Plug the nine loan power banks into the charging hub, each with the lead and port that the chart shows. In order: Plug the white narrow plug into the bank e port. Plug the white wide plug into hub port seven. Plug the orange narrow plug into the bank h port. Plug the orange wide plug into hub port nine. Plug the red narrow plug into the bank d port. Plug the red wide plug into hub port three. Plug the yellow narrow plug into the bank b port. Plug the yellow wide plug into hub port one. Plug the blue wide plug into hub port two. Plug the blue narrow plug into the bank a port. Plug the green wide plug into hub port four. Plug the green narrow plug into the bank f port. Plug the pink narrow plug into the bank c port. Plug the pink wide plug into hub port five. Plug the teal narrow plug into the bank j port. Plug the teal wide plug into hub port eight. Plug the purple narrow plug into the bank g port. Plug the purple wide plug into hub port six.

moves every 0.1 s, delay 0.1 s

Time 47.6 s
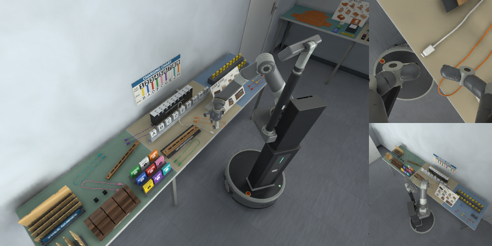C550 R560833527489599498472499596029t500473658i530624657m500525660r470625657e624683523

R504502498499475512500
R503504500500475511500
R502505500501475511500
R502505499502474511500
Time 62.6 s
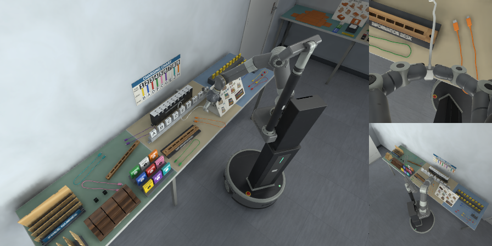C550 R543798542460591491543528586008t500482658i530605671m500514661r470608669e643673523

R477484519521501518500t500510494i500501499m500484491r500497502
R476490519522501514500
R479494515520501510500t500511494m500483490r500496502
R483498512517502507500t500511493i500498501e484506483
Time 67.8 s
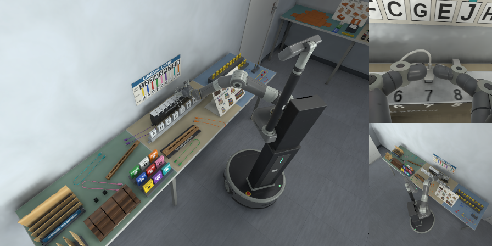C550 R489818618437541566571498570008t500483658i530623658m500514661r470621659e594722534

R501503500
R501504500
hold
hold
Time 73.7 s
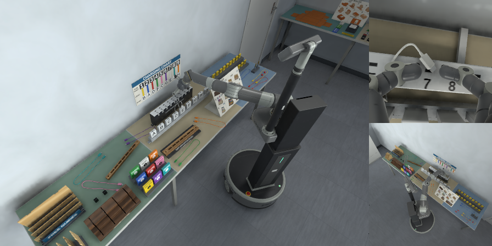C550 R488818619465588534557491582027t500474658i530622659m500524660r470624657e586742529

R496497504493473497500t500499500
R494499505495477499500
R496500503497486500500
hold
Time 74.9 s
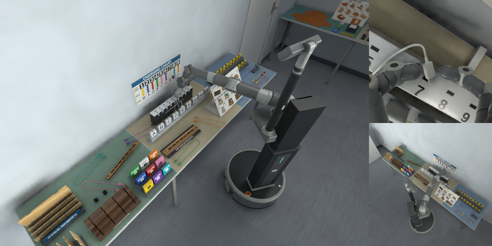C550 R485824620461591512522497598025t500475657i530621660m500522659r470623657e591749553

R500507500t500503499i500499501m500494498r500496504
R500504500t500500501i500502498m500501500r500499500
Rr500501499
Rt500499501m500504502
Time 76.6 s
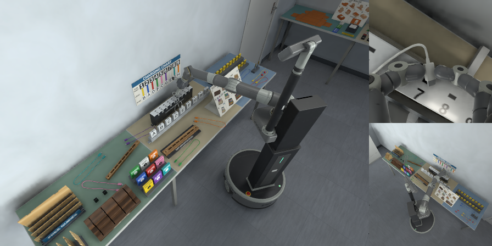C550 R485826620461591512522497598012t500480657i530616664m500515659r470621660e591751553

Rt500504498i500504497m500496498
Ri500503497m500495498r500498501
Ri500502498
hold
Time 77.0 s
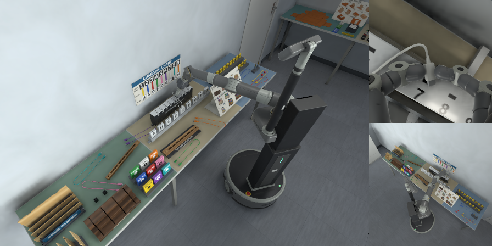C550 R485826620461591512522497598012t500481657i530618663m500515659r470617663e591751553

Rt500505498i500496503m500493498r500502498
Ri500494504m500493497
hold
R501499500t500507497i500495503m500491496r500504497
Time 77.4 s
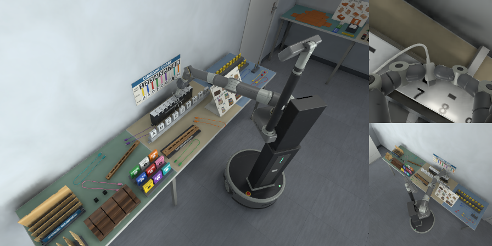C550 R485826620461591512522497598011t500481657i530614666m500515659r470612667e591751553

R501489497
R500477494502499501500i500497502m500490496r500503498
R499471487505499502500t500507497i500496503m500489495r500502499e495469468
R500470480507499503500i500495503m500487494r500499500e495463456
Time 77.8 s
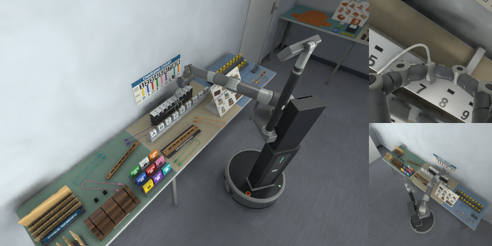C550 R485819618460591513521495598009t500483657i530610668m500515660r470614666e590746550

R500470474509499505500t500508496i500494504m500486492r500498501e499458448
R502469470511499506500i500493504r500496503
R504468465513499506500i500492504r500492505
R507470460513499507500t500508496m500484490
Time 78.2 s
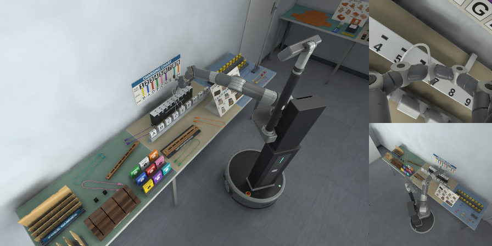C550 R485806607452584525520483596008t500483657i530603672m500515661r470612667e590728529

R512475455512500509500t500509495i500494503m500483489r500496503
R517480453511501509500i500497502m500482489r500496502
R522486452508503509500t500510495i500499501m500481488
R524492453505504510500r500501499
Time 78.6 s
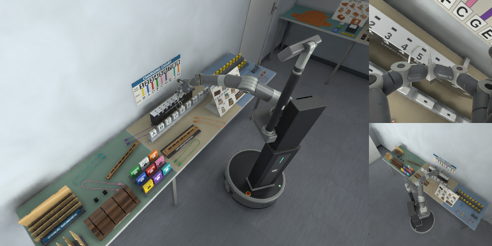C550 R491796587441571538524470592008t500484657i530597675m500515661r470604672e600709506

R526498457502505509500i500501499m500480487r500499500
R528503463499507508500t500510495m500479486r500497501
R528506465496507507500t500511494i500499500m500478485r500496502
R532510464492508507500r500495502
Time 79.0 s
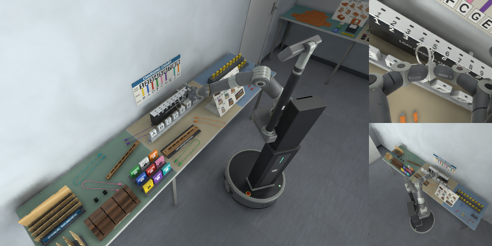C550 R502795569436562545536473589008t500484657i530597675m500515661r470601673e615692503

R538516461488509506500i500498501r500495502
R541522463485509504500
R542527467484510502500
R542531472484509498500i500499501m500477484r500498501
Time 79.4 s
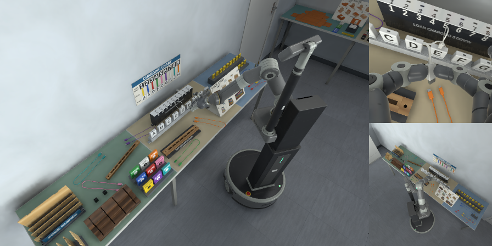C550 R519803552436565542549492587008t500484657i530596676m500515661r470596675e625683508

R542534473485507495500
R542536475487505492500
R541537478490503490500
R539541481492501488500
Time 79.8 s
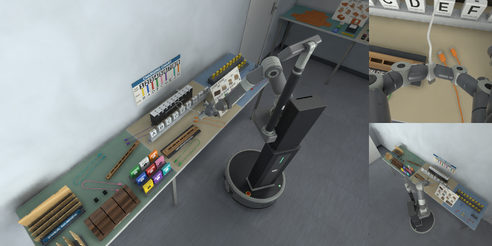C550 R538818540446577533557505582008t500484657i530595676m500515661r470595676e628681509

R537544484494500487500
R531549491496499487500
R526552496497498487500t500510496i500499500m500478485
R515548501498499490500t500510495m500478484
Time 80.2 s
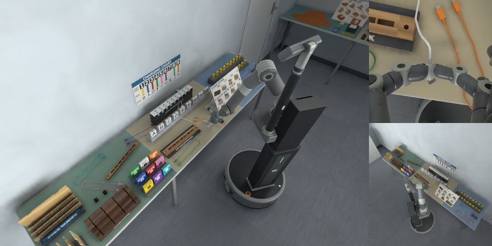C550 R553838534461588527558500582008t500484657i530595676m500515661r470595676e622686507

R504541502499499494500t500511495m500477483
R499531502499499497500
R499522500
R501514498t500512493m500478485
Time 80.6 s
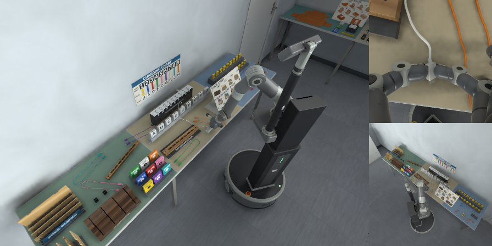C550 R555853535469591526557496582008t500484657i530594677m500515661r470601673e609697510

hold
R503508502r500493504
hold
hold
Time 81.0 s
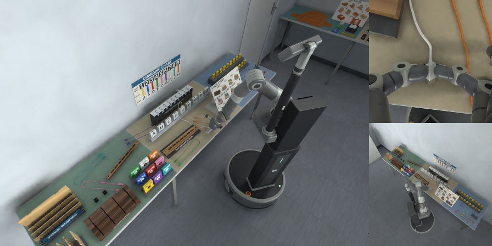C550 R555855535470591528556493583008t500484656i530594676m500515661r470604671e608699504

Rt500509495m500481488r500495503
Rt500503498m500492496r500497502
Rt500499500m500501500r500498501
Rt500498500m500502500r500498501
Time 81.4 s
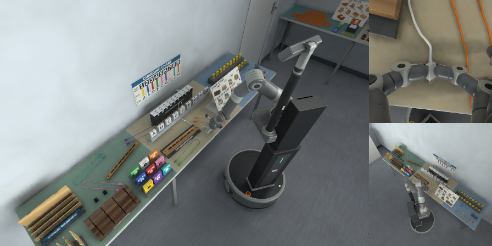C550 R555855535470591528556493583008t500484656i530594676m500515662r470606670e608699504

Rt500496500m500504500
Rt500495500m500505500
Rt500490501i500514493m500510499r500504498
R503506497t500491501i500517491m500508499r500513492
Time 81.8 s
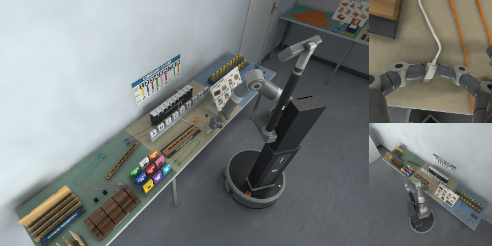C550 R555855536470591528556493582016t500480656i530594676m500519661r470606670e607699504

Rt500494501i500517490m500505499r500513492
Ri500516489r500511492
Ri500514489r500512490
Ri500511492r500512489
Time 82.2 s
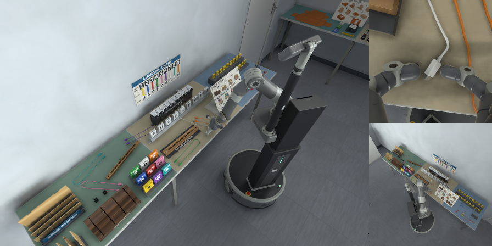C550 R556857535469591527556495583029t500473657i530615664m500525660r470621660e607700508

Ri500507495r500510491
Rr500500499
Rr500496504
R500499500500500500500i500501499r500495505
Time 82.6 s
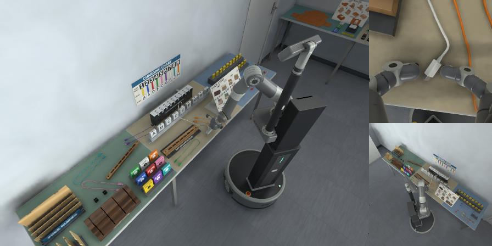C550 R555857535468591525556497582029t500473657i530624658m500525660r470629653e607699513

hold
hold
hold
R500486500499503502500
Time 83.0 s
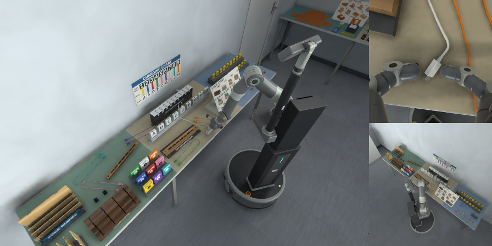C550 R555856535468591525556497582029t500473657i530623659m500525660r470625656e607699512

R500472500498507504500
R502466500495514509500
R502466500493519513500
R501471503491516514500
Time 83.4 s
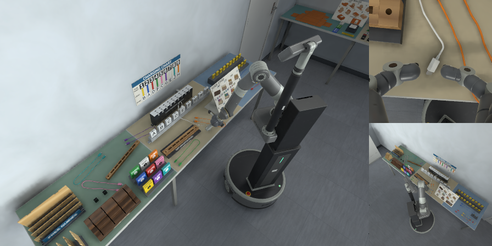C550 R556845535463589526568507573029t500473657i530623659m500525660r470625656e614692513

R501476502490509513500
R501480501491501510500
R501484501492496508500
R501487501493492506500
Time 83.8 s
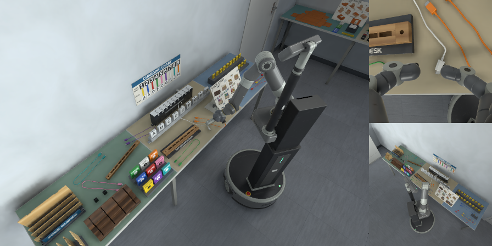C550 R556834535450585519572528563029t500473657i530623659m500525660r470625656e625684527

R500488501493490505500
R500489501493490504500
R501489502494489503500
R501489502494488501500
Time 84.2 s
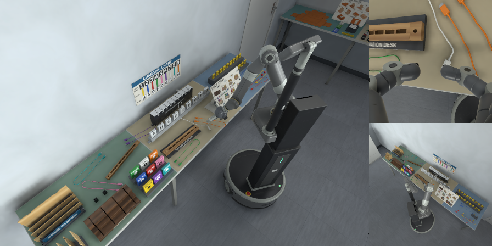C550 R556829535443582504561539568029t500473657i530623659m500525660r470625656e633682542

R500488501495487500500
R499485501496485498500
R499481502498485495500
R499478502503488492500
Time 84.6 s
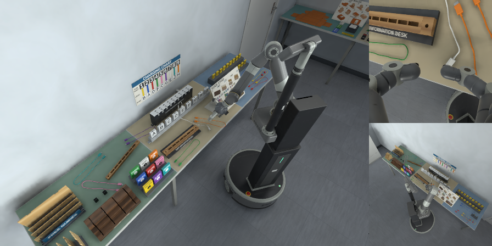C550 R556822536445583488548542577029t500473657i530623659m500525660r470625656e644682555

R499477500508492490500
R499481497509497491500
R499487498508501493500e498488461
R499490500508502495500e497491467
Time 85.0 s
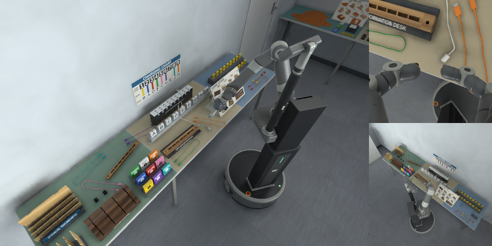C550 R556814535457590493546528584029t500473657i530623659m500525660r470625656e648675544

R500491500509502496500e498493468
R499490498509503496500e499494469
R499489498510504496500e500496472
R500488499512504496500e501497474
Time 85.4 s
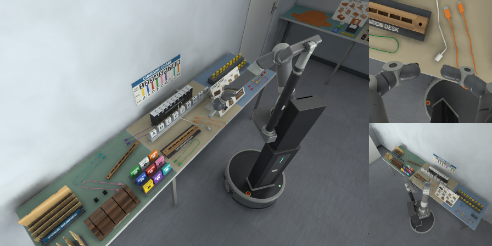C550 R556810536463593506551515585029t500473657i530623659m500525660r470625657e647672531

R500486499513505497500e501497477
R499479499511504498500
R500476499507503498500
R501484500504502499500
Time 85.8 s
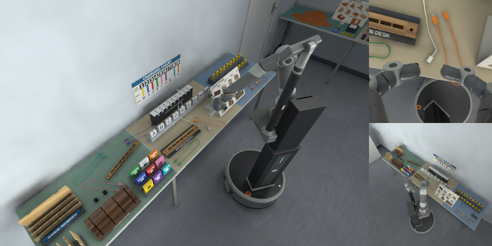C550 R556802536468592523556499583029t500473657i530623659m500525660r470625657e649671521

hold
hold
hold
R500500501 B500500501
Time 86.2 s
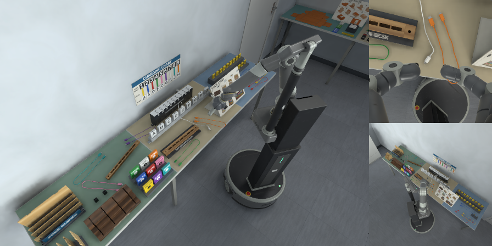C550 R556799536468591525557497582029t500473657i530623659m500525660r470625657e651670520

B500500504
R500500500 B500500510
B500500517
B500500523
